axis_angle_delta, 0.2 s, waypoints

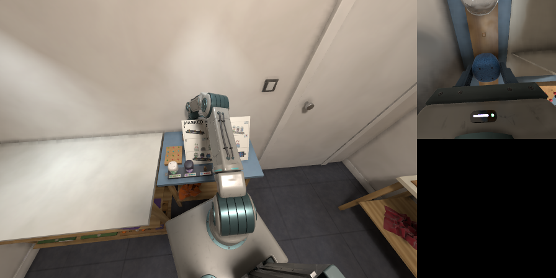R 698 -121 63, 0 0 -100, -94 33 0, 61. Camera -6 115 817, 59 -29 -75, -44 -90 0

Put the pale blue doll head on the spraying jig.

position: 0.1 0.2 3.0; rotation: -0.24 -0.93 -0.27 0.1; gripper: 5.9
